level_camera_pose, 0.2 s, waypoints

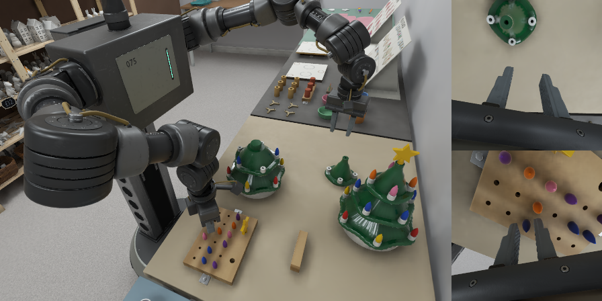R -92 595 417, 0 100 1, 31 1 -95, 21. L 332 499 682, 1 100 0, -81 0 59, 38. Base. Camera 1460, -5 63 77, 100 8 0
R477649354500600501531501405021 L583625421501600500419500559038 B500500500

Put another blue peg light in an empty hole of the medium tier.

R477652354500600500531500405021
